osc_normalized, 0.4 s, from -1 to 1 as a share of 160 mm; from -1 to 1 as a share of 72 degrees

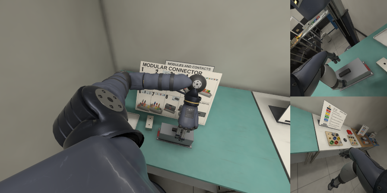R 408 -364 337, 0 0 -100, 100 0 0, 96, tips 15 -12 123, 21 106 124, 4 106 125, -13 107 122, -28 104 102. L 360 208 122, -1 3 -100, 71 71 1, 67, tips 15 -6 124, 24 -87 126, 6 -88 126, -10 -42 57, -22 -41 52. Base. Head 59 49. Camera 91 67 646, 34 56 -75, 85 -52 0

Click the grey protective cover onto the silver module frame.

[0.000, 0.000, 0.000, 0.000, 0.000, 0.000, -1.00, 0.000, 0.000, 0.000, 0.000, 0.000, 0.000, 0.000, 0.000, 0.000, 0.000, 0.000, 0.000, 0.000, 0.000, 0.000, -0.088, -0.087, 0.259, 0.000, 0.000, 0.000, -0.73, -0.001, 0.009, 0.006, 0.001, -0.010, 0.001, 0.000, -0.008, 0.001, 0.001, 0.002, 0.030, -0.002, 0.004, 0.025, 0.000, 0.000, 0.000, 0.000, 0.000]
